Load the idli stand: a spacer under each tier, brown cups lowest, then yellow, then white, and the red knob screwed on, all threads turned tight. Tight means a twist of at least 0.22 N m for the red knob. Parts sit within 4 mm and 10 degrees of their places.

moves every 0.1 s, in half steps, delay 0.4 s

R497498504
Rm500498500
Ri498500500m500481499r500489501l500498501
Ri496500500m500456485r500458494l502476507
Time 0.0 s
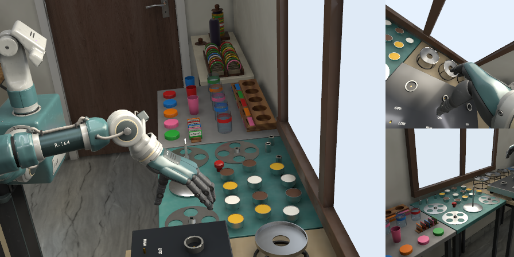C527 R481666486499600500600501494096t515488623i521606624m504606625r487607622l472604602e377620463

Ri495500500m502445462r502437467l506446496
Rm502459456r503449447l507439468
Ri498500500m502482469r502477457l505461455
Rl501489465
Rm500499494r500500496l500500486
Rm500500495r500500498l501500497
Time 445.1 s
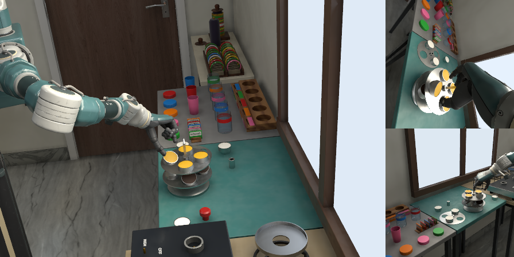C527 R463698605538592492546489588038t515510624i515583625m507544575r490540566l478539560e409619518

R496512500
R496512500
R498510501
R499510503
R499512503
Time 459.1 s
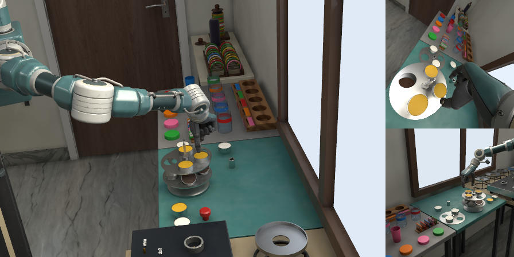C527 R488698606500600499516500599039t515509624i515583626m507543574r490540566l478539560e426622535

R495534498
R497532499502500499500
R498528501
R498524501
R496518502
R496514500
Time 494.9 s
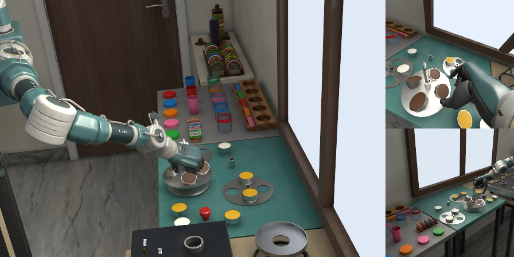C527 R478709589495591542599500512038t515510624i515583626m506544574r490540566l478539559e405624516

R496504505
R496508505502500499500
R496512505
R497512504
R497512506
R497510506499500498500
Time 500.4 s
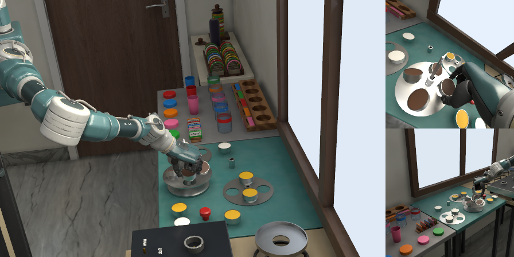C527 R477715592498599514599500513028t515517624i515575625m506545563r490542556l478541551e412628521

hold
R498498501497500499500
hold
hold
hold
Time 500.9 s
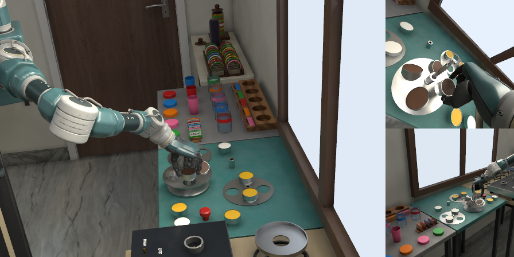C527 R477715592500600498599501512028t515517624i515575625m506545563r490542556l478541551e416629525

hold
R496498502
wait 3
R498500501
R497504504
R496508505
R496510505
R496508505
R497508504
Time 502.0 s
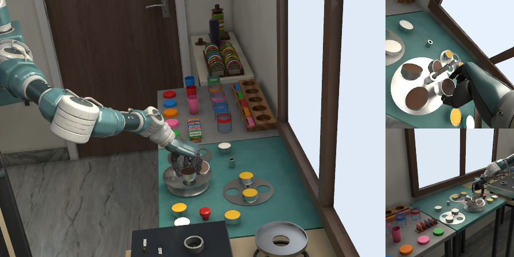C527 R477715592500600497599500512028t515517624i515575625m506545563r490542556l478541551e416629525

R496508502
R498510501
R496510502
R496510502
R496510502
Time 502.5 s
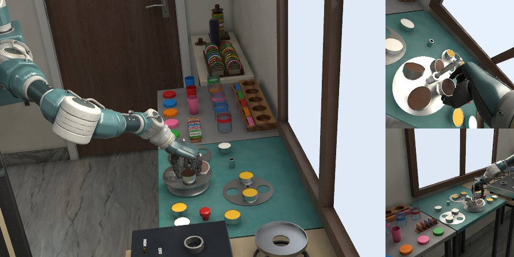C527 R477717593500600497599500512028t515517624i515575625m506545563r490542556l478541551e417631526

R494508501
R494506501t501507499i501493499r500501500
Rt500501500i500499500r500501500
Rt500499500i500501500r500499500
Rt500499500i500501500r500499500
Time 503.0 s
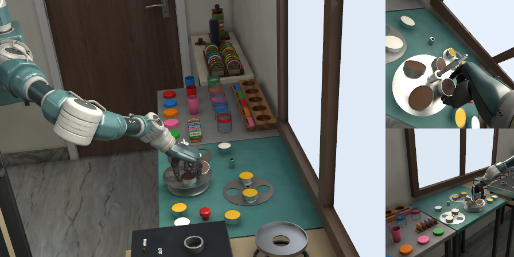C527 R477720593500600497599500512028t515517624i515575625m506545563r490542556l478541551e417632527

Rt500498500i500502500
Rt500497500i500502500
R496498500t500494500i500507500m500499503r500499502l500499501
Rt500496500i500506500m500499506r500499504l501497503
Rl501498505
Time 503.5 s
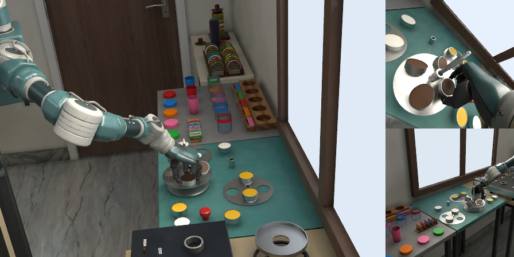C527 R476721593500600497599500512030t515515624i515577626m506545563r490542556l478541551e417632527

Rm500500506r500500506
Rm500500506l501500503
Rr500500504l500500502
Rm500500503l500500502
Rr500500502
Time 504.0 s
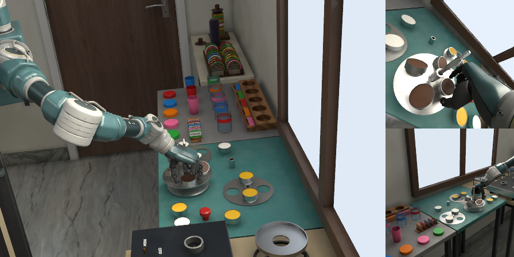C527 R476721593500600497599500512038t514510624i515584626m506544568r490540560l479539554e417632527

Rl500500502
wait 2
R503484505
R507468510504496498500
R517458516512486501500
R522460520521472505500
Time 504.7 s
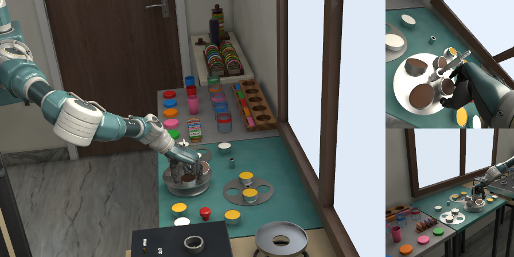C527 R476721593500600497599500512039t515510624i515584626m506544574r490540566l478539559e417632527

R527464522527466508500
R530468523530464509500
R532474526530466509500e517476511
R532480526524470508500e520490517
R528486524520476508500e519506519
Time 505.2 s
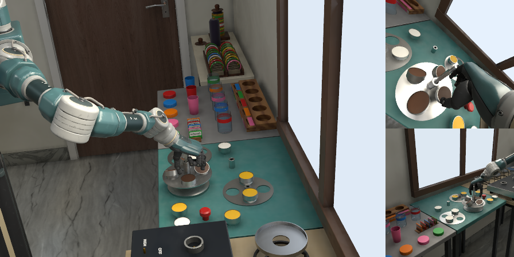C527 R480713596498600506597501525039t515510624i515584626m506544574r490540566l478539560e416629525

R517496520515480508500
R511500517511486503500
R502502512505492502500
R499500507
hold
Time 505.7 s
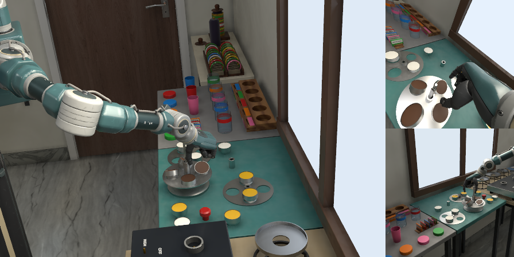C527 R488709602486596525587500548039t515510624i515584626m506544574r490540566l478539560e419626527

hold
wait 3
R495500503504498498500
R492504502519496488500
R491510500526498480500
R493514495518500484500
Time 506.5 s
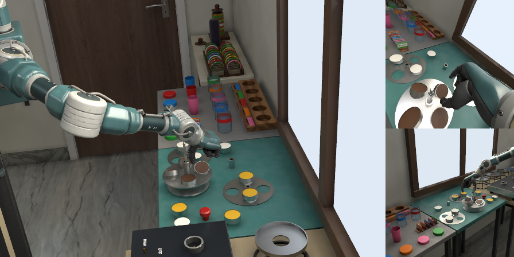C527 R489709604483595528585499553039t515510624i515584626m506544574r490540566l478539560e421628529

R496510500
R496510505
R495510507
R496510505
R496510505
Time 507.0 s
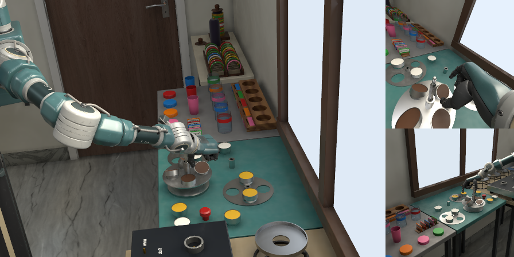C527 R489711604492592539583484553039t515510624i515584626m506544574r490540566l478539560e416633526

R495510503
R495510503
R496510505
R494510505
R494510505
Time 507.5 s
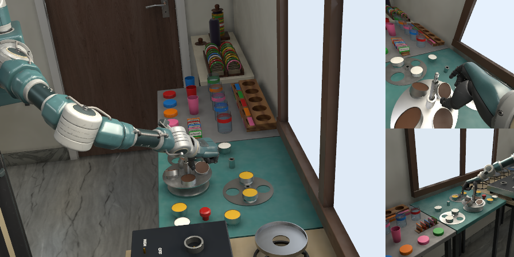C527 R488714605492592539583484553039t515510624i515584626m506544574r490540566l478539560e417636527

R496510505
R496510505
R496508505
R496508505
R496508505t500504500i500497500
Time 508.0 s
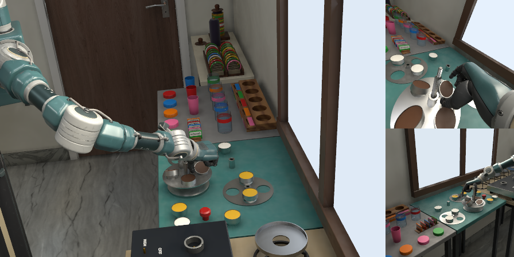C527 R488717605492592539583484553039t515510624i515584626m506544574r490540566l478539560e417637528

Rt500505500i500496500
R496500502i500495500
Rt500499500i500495500
Ri500495500
Ri500494500
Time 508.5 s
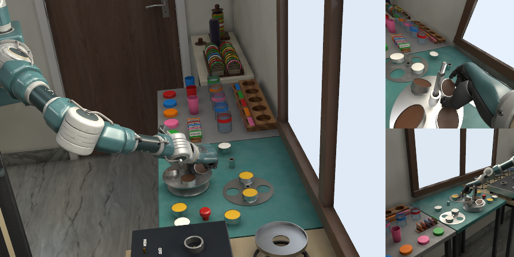C527 R487720606492592539583484553036t515512624i515582626m506544574r490540566l478539560e417639529

Rt500501500i500498500
Rt501506500i501495499m500500499r500500499l501500499
Rt500511499i501491498m500500497r500500497l501500497
Rt500511499i501489498
Rt500511499i501488498m500500497r500500497l501501497
